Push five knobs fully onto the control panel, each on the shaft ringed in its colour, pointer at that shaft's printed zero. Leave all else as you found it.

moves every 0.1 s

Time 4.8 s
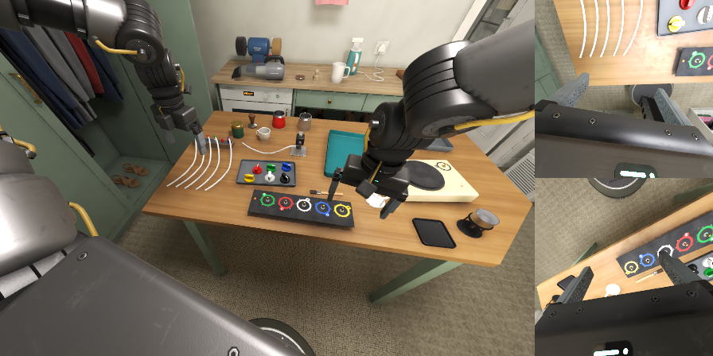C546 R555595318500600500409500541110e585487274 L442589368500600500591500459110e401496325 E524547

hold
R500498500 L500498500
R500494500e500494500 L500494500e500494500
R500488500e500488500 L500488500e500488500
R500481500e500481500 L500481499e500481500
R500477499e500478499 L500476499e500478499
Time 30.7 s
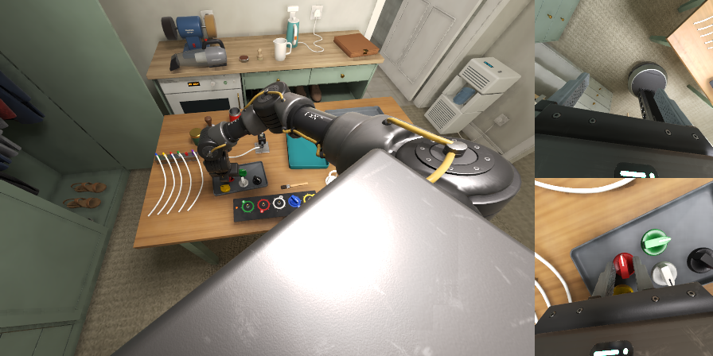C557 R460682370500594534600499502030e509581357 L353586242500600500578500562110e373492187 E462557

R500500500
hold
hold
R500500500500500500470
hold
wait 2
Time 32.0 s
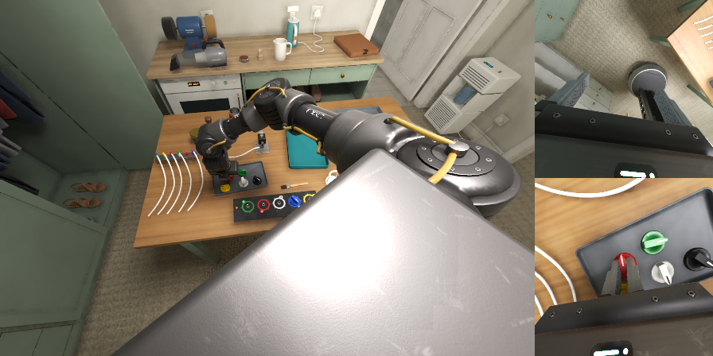C557 R460677370500594534600500502011e510578359 L353586242500600500578500562110e373492187 E462557

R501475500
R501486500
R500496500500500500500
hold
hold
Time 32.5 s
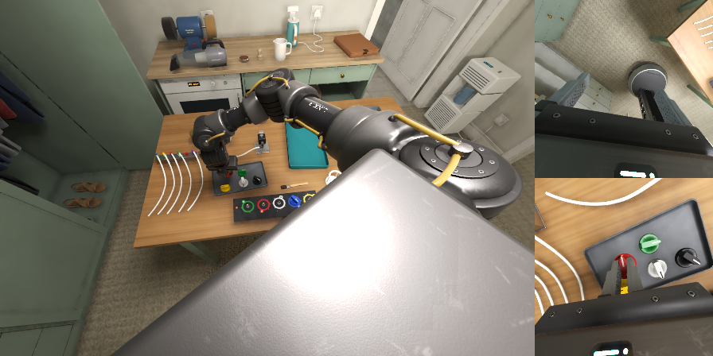C557 R460670370499594534600500502011e510574360 L353586242500600500578500562110e373492187 E462557

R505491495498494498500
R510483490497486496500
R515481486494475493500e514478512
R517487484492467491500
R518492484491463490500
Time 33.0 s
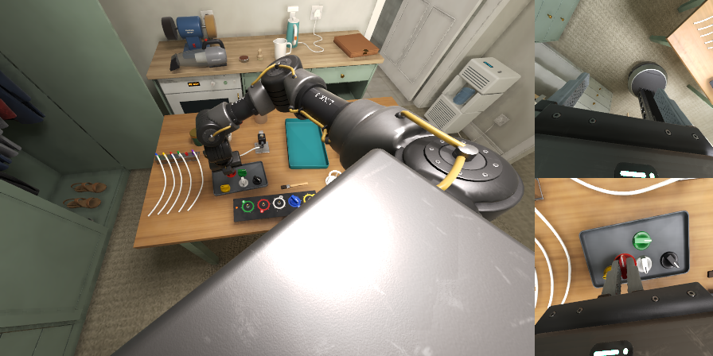C557 R464665366498596528595493531011e515567364 L353586242500600500578500562110e372492187 E462557

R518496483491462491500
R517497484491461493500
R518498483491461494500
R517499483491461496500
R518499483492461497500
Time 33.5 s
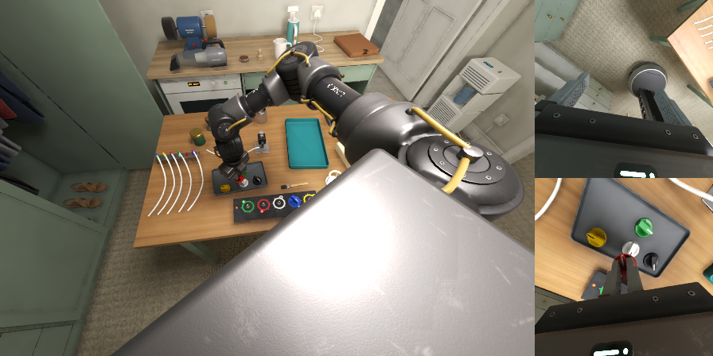C557 R473663357497599512555492583011e524563368 L353586242500600500578500562110e373492187 E462557

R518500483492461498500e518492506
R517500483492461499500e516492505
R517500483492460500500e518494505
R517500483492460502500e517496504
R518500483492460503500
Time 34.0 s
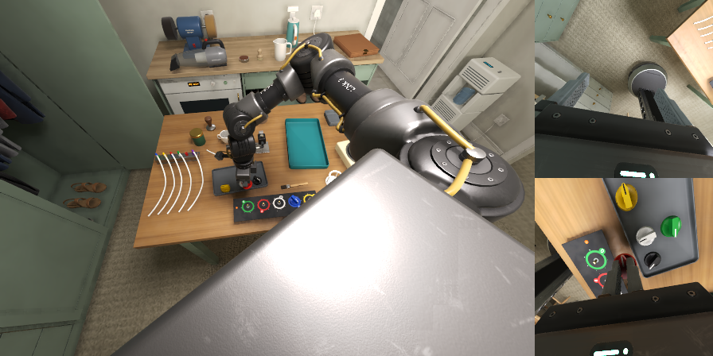C557 R481663349495600496491503600011e532560371 L353586242500600500578500562110e373492187 E462557

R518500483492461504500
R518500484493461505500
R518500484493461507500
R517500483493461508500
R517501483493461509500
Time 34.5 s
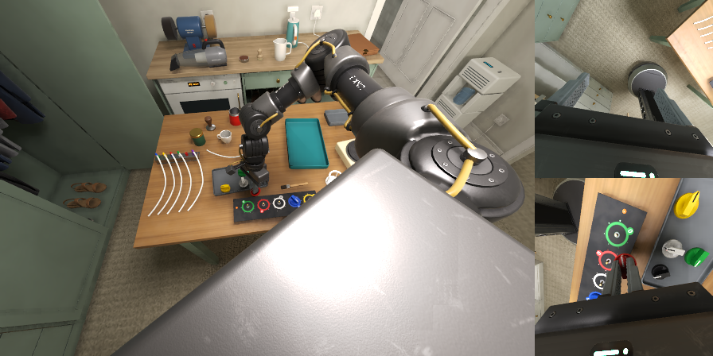C557 R490663341494598480431510572011e541559372 L353586242500600500578500562110e372492187 E462557

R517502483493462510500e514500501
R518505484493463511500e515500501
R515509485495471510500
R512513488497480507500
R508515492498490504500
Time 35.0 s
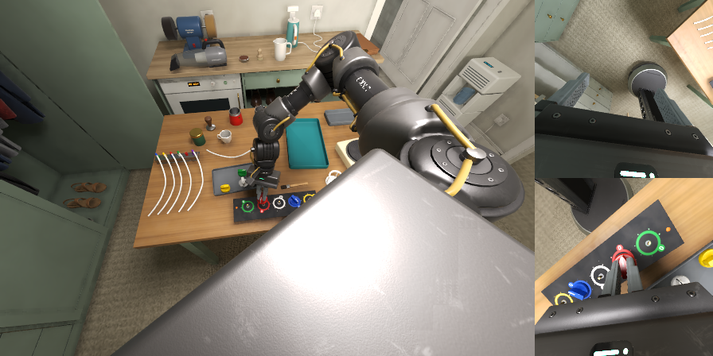C557 R497666334492594468403501526011e547561372 L353586242500600500578500562110e372492187 E462557

R504515497499496501500
R501510500
hold
hold
hold
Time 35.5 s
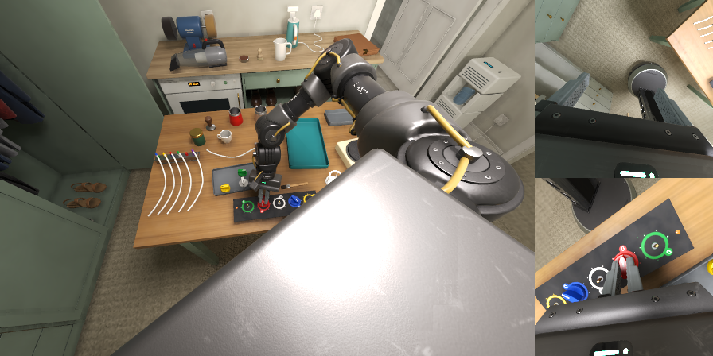C557 R498671333493594467402500522011e547564372 L353586242500600500578500562110e373492187 E462557

R500487500
R500475500
R499467500
R500471499
R500481500
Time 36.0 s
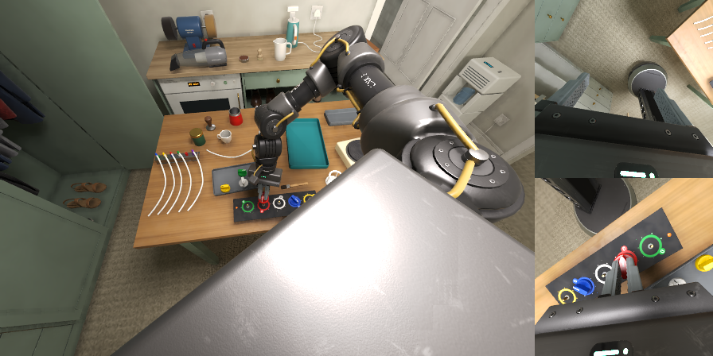C557 R498662333492594467403500522011e549557373 L353586242500600500578500562110e372492187 E462557

hold
R500499500
R500500500
hold
R500506500
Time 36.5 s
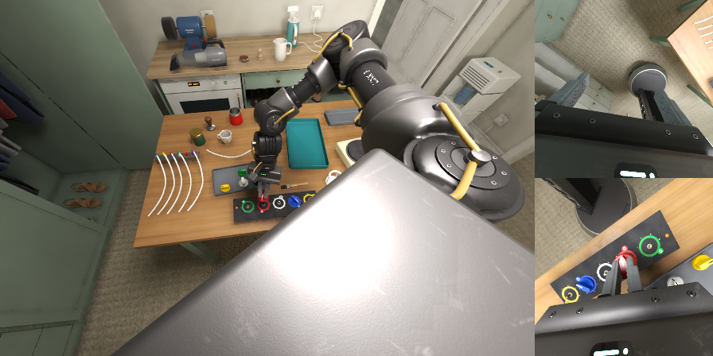C557 R498658333493594467402500522011e550555373 L353586242500600500578500562110e373492187 E462557

R500517500
R500526500
R500529501
R500524501
R500515500
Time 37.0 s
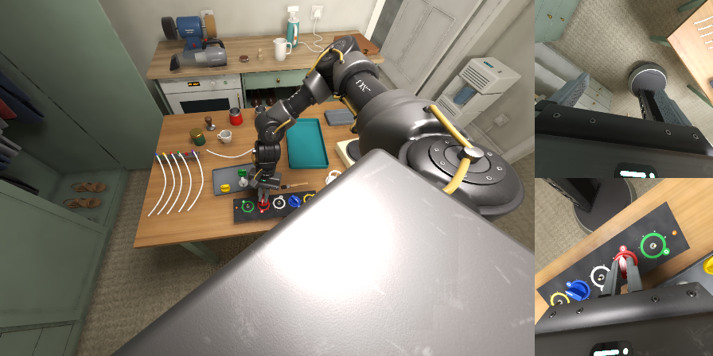C557 R498668333493594466402501522011e548563372 L353586242500600500578500562110e373492187 E462557

R500506500
hold
hold
hold
R500488500e502488502
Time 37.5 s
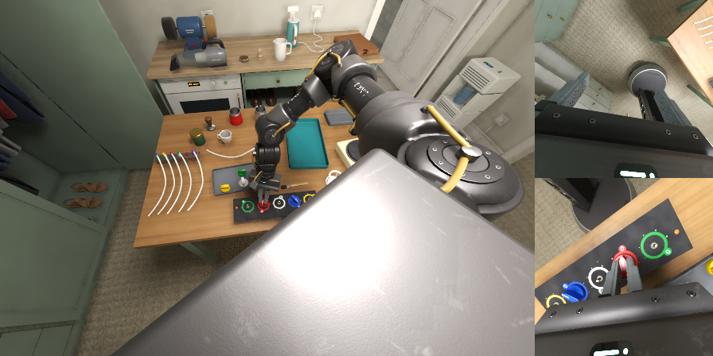C557 R498670333493594467402500522011e547564372 L353586242500600500578500562110e373492187 E462557

R501476500
R500467500
R501470499
R500480500
hold
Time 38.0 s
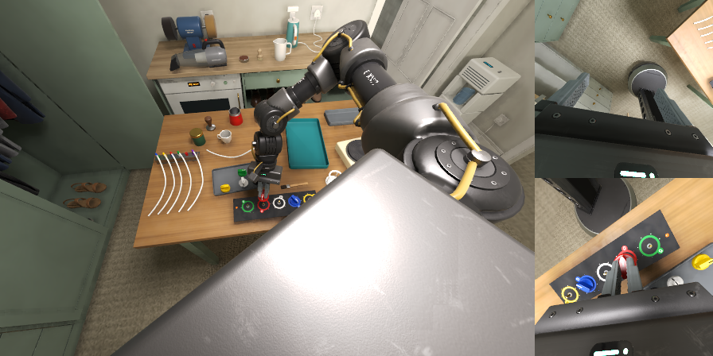C557 R498658333492594467403500522011e550555373 L353586242500600500578500562110e372492187 E462557

hold
R500500500
hold
R500506499
R500517499
